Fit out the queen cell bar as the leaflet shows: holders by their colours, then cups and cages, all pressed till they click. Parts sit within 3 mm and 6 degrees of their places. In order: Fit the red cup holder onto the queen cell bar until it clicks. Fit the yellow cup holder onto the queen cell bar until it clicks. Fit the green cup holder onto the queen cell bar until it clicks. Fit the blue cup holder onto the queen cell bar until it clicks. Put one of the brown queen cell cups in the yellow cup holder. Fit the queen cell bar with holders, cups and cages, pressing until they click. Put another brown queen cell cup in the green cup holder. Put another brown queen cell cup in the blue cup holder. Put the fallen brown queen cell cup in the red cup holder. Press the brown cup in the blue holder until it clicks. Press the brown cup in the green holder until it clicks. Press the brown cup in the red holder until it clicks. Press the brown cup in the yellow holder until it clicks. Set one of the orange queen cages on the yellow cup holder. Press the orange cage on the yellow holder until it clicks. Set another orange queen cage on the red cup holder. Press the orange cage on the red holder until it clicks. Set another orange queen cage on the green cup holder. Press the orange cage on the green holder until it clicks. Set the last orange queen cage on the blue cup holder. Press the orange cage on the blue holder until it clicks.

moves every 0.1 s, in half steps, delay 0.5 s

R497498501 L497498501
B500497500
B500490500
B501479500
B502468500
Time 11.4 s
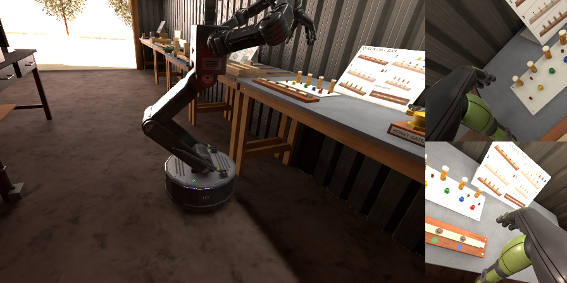C527 R604511543500600500598500520096t515488623i521606624m504606625r487607622l472604602e556500475 L611505633499600500402499479096t515512623i521394624m504394625r487393622l472396602e548484688

B502459500
B502452500
B502447500
B502443500
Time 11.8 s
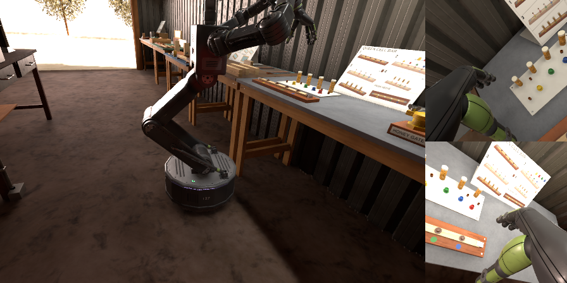C527 R604510542500600500598500520096t515488623i521606624m504606625r487607622l472604602e556500473 L611505631499600499402499479096t515512623i521394624m504394625r487393622l472396602e548484687

B502441500
L497498501 B502441501
B502443501
B502446500
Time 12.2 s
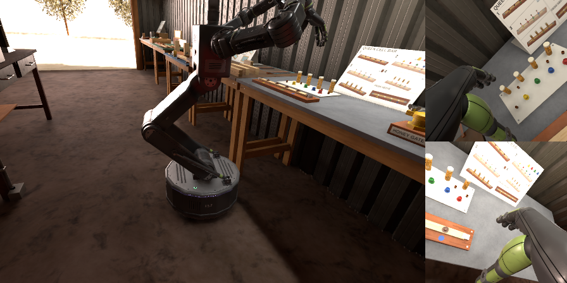C527 R609511522500600500598500520096t515488623i521606624m504606625r487607622l472604602e560500457 L616505612499600500402499479096t515512623i521394624m504394625r487393622l472396602e552484670

B502451500
B502458500
B501467500
B501476500
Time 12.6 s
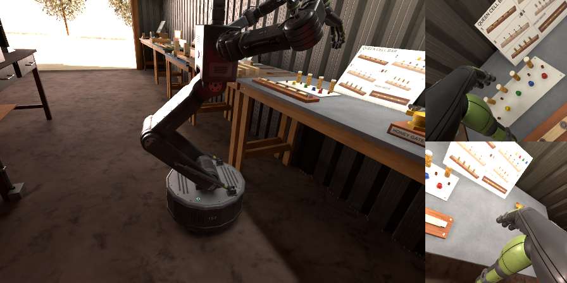C527 R615511497500600500598500521096t515488623i521606624m504606625r487607622l472604602e567500432 L622505587499600500402499479096t515512623i521394624m504394625r487393622l472396602e558484646

B501486500
hold
hold
hold
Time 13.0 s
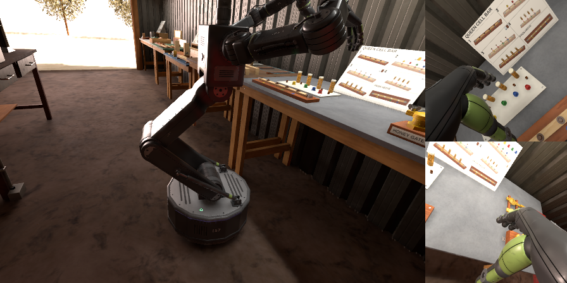C527 R620511477500600501598500520096t515488623i521606624m504606625r487607622l472604602e572499412 L627505567499600500402499479096t515512623i521394624m504394625r487393622l472396602e563484625

hold
hold
hold
hold
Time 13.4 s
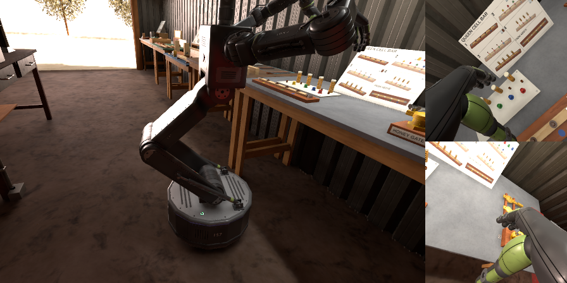C527 R622511473500600500598500521096t515488623i521606624m504606625r487607622l472604602e574499405 L628505562499600500402499479096t515512623i521394624m504394625r487393622l472396602e565485618

hold
hold
hold
hold
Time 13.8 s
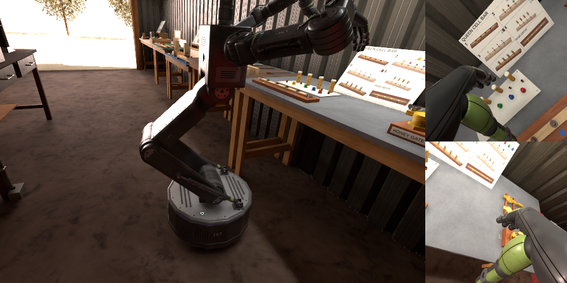C527 R622511473500600500598500520096t515488623i521606624m504606625r487607622l472604602e574500405 L628505562499600500402499479096t515512623i521394624m504394625r487393622l472396602e565484618

Li501500500r500505501
Lm501500500r500528499l501515506
Li502500500m502500500r501560478l505546502
Lr502557452l507562477
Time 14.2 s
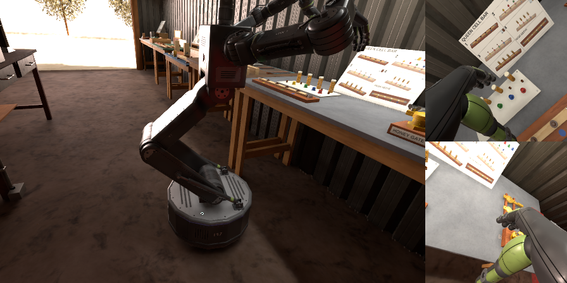C527 R622511473500600500598500520096t515488623i521606624m504606625r487607622l472604602e574500405 L628505563499600500402499479096t515512623i521394624m504394625r487393622l472396602e565484618

Lr504531448l506545454
Lr502506468l503516461
Lr500500489l500501479
Ll500499494
L501504503t500491501i500512501m500509500l501500497
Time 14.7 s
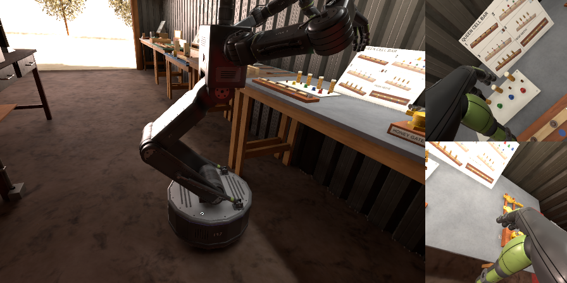C527 R622511473500600500598500520096t515488623i521606624m504606625r487607622l472604602e574500405 L628505563499600500402499479096t515512623i523395624m505394625r486443610l474431608e565484618

L507518503t500488501i500515501m500512500
L517536505500498500500t500486501i501513500m500512500
L532558507501494498500t500488500i501511500m500512500
L540574508501492498500t500487500i500512500m500512500
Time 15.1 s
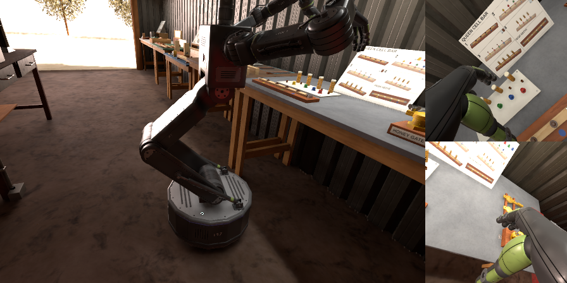C527 R622511473500600500598500520096t515488623i521606624m504606625r487607622l472604602e574500405 L628505563499600500402499479096t515512623i523394624m506394625r490460566l478461562e565484618

L542580509499492497500t500488500i500512500m500512500
L544582510500492496500t500489500i500512500m500512500
L544584510502492496500t500490500i500511500m500512500
L544582510502490496500t500491500i500505500m500511500
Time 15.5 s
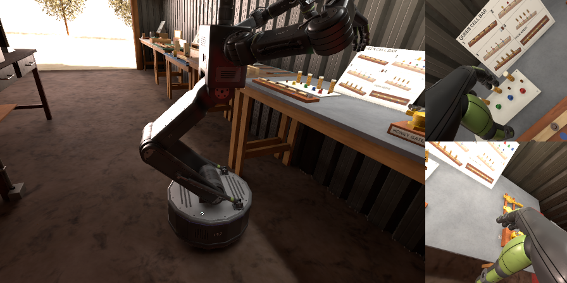C527 R622511473500600500598500520096t515488623i521606624m504606625r487607622l472604602e574500405 L632511563500600500402500478075t515498624i524410625m506407625r490460566l479461560e566487618

L544582510500490496500t500493500i500504500m500505500
L542582509500490496500t500497500m500503500
L542582509502492496500m500502500
L538576508502492496500t501488497i499507498m500508498r500500498l500499498
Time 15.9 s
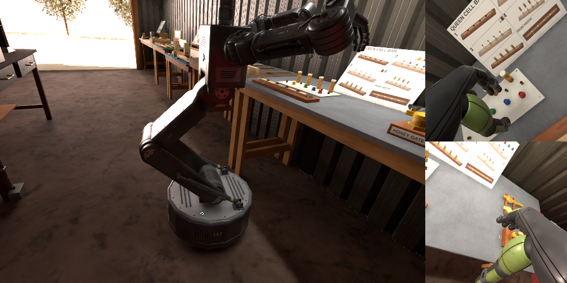C527 R622511473500600500598500520096t515488623i521606624m504606625r487607622l472604602e574500405 L642529565501600500404501472044t515484624i524426625m506423625r490460566l479461560e570495618

L532566507499492497500t500498500i499500500m501500500r500499500l500500499
L522552505499494497500i500498500r500500501
L510536502501496498500r500500501l500500501
L501520503501498498500m500499500
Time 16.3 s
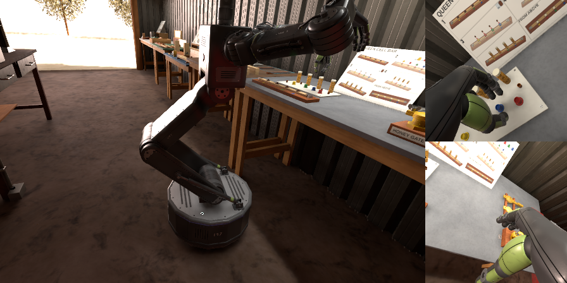C527 R622511473500600500598500520096t515488623i521606624m504606625r487607622l472604602e574500405 L652548567503600501406503465030t515476625i524432626m506431625r490460566l479461560e574504615

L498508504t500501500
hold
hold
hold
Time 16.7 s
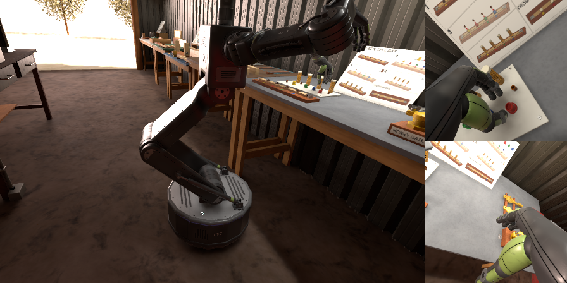C527 R622511473500600500598500520096t515488623i521606624m504606625r487607622l472604602e574500405 L658562568504600502408505460026t515473624i523432625m507432625r490460566l479461559e577512611

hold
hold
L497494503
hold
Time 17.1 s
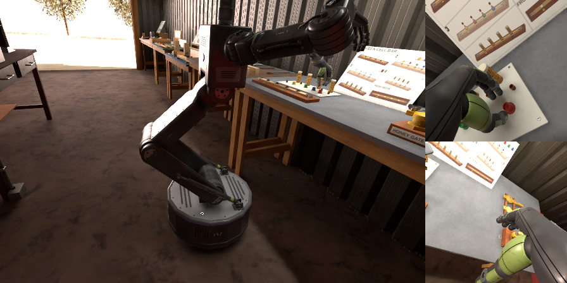C527 R622511473500600500598500520096t515488623i521606624m504606625r487607622l472604602e574500405 L659564568505600502408505460028t515474624i524432625m507432625r490460566l478461560e577513611

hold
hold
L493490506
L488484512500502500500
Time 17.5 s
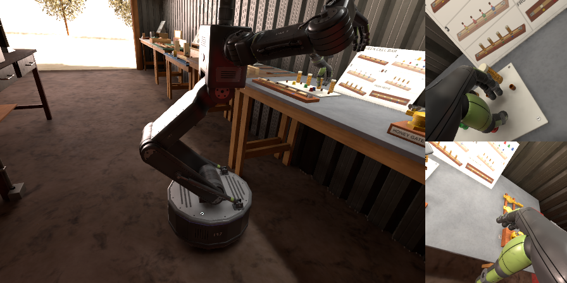C527 R622511473500600500598500520096t515488623i521606624m504606625r487607622l472604602e574500405 L659564568505600502409505460028t515474624i524432625m507432625r490460566l478461560e577513611

L485484515503514499500
L483492514504526500500
L485496515506534501500
L486496513507536499500
L486496513507534499500
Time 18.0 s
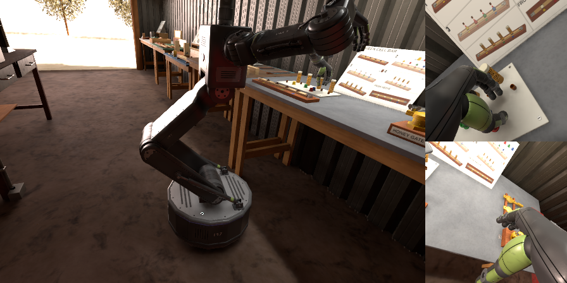C527 R622511473500600500598500520096t515488623i521606624m504606625r487607622l472604602e574500405 L658563568505600502409505460028t515474624i524432625m507432625r490460566l478461560e577513611

L486496513506534501500
L486496513506536501500
L486498513507536499500
L485498515507534499500
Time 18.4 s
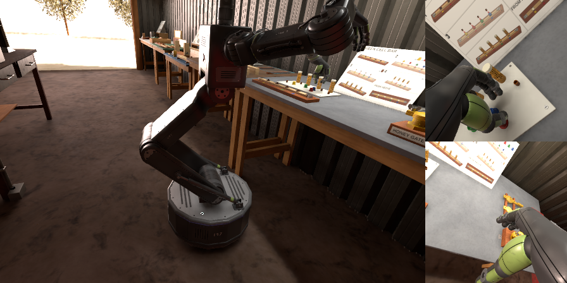C527 R622511473500600500598500520096t515488623i521606624m504606625r487607622l472604602e574500405 L655561571505600504403506476028t515474624i524432625m507432625r490460566l478461560e573512618

L485500515506534501500
L486504512506534501500
L489508510507534499500
L492512508507534499500
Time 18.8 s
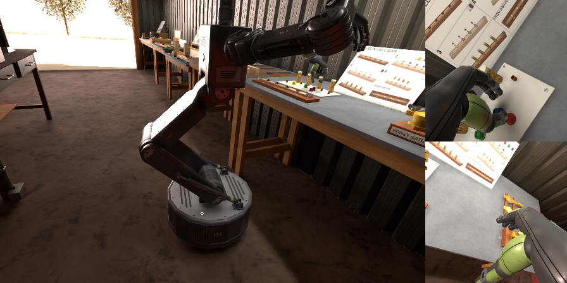C527 R622511473500600500598500520096t515488623i521606624m504606625r487607622l472604602e574500405 L653561574507599508400507503028t515474624i524432625m507432625r490460566l478461560e569512624

L495514502504532500500
L497508501502520501500
hold
hold
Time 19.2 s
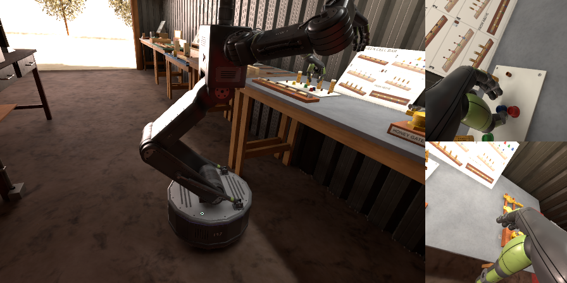C527 R622511473500600500598500520096t515488623i521606624m504606625r487607622l472604602e574500405 L650561577510599511405507529028t515474624i524432625m507432625r490460566l478461560e564512629

hold
L497514503
L496530505
L497534503
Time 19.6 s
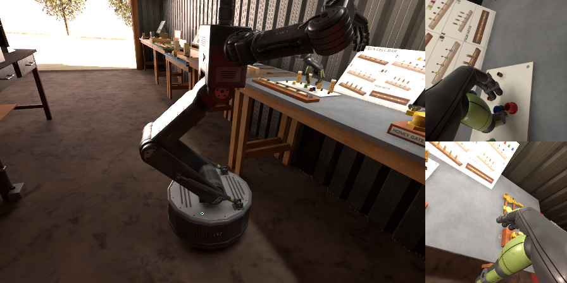C527 R622511473500600500598500520096t515488623i521606624m504606625r487607622l472604602e574500405 L650564578513598512413505549028t515474624i524432625m507432625r490460566l478461560e563514631

L497528501
L497520501
L497512501
hold
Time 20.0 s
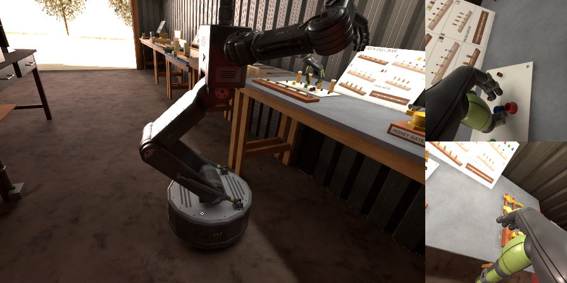C527 R622511473500600500598500520096t515488623i521606624m504606625r487607622l472604602e574500405 L650565578513598512413505549028t515474624i524432625m507432625r490460566l478461560e562515631

hold
Lt500495500i500504500m500505500
hold
Lt500495500i500504500m500505500
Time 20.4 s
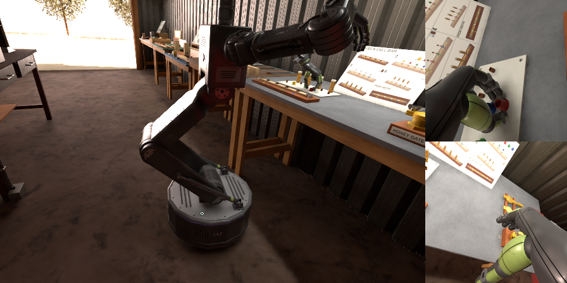C527 R622511473500600500598500520096t515488623i521606624m504606625r487607622l472604602e574500405 L649572579513598512413505549028t515474624i524432625m507432625r490460566l478461560e562518631

Lt500496500i500504500m500505500
Lt500496500i500504500m500505500
Lt500498500i500504500m500502500
Lt500501500i500504501m500500499
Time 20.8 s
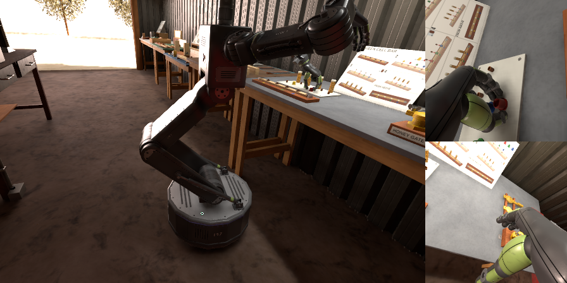C527 R622511473500600500598500520096t515488623i521606624m504606625r487607622l472604602e574500405 L649573579513598512413505549023t515472624i524434625m507434625r490460566l478461560e562518631

Li500504500
Lt500495499i500500499m500503499
Lt500492498i500500499m500504499r500500497l501500497
L497496501t500493499i500499500
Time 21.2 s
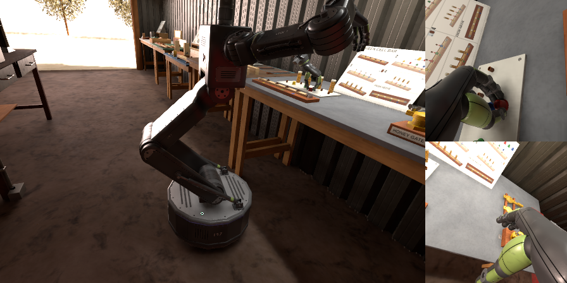C527 R622511473500600500598500520096t515488623i521606624m504606625r487607622l472604602e574500405 L649573579513598512413505549015t515468625i524439625m507439626r490460566l478461560e562518631

L497480501t500495499i499501500r500500497
L495462502500498500500t500496499r500499498l500499498
L470454509500490500500r500499498
L441458516500482500500
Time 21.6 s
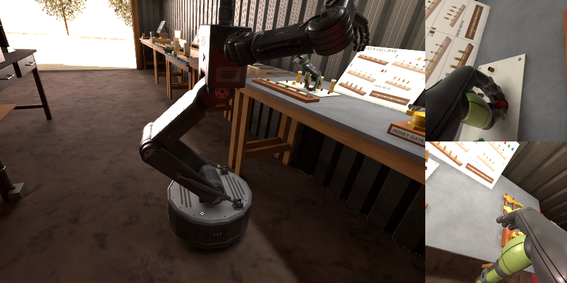C527 R622511473500600500598500520096t515488623i521606624m504606625r487607622l472604602e574500405 L649573579513598512413505549013t515468625i524441625m507439625r490460566l478461560e562518631

L419466522500478500500
L408476526500476500500t500495498r500500499l500500499
L403482528500476500500t500494498m499505498r500499498
L403484528500476500500l500500499
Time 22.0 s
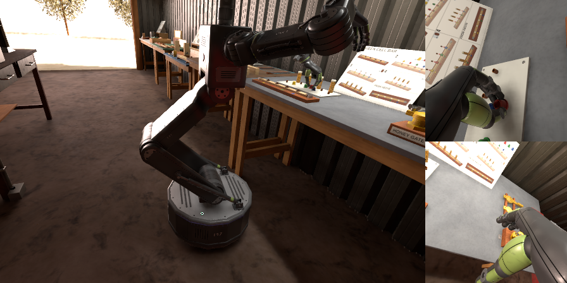C527 R622511473500600500598500520096t515488623i521606624m504606625r487607622l472604602e574500405 L648568579513598513412505548013t515467625i523440625m507439625r490459562l479460556e562516632

L404486526501478503500i500502499l500500499
L406488525501478503500m500504499
L417488521499480502500
L431492518499484502500e457492514
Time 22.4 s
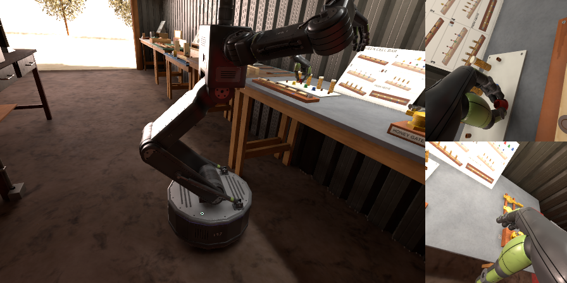C527 R621511473500600500598500520096t515488623i521606624m504606625r487607622l472604602e574500405 L631561584511598514406506533013t515467624i523440625m507439625r490459561l478460555e552513640

L451500512501488503500
L471506507501492503500
L488506503t499496499i500501500
hold
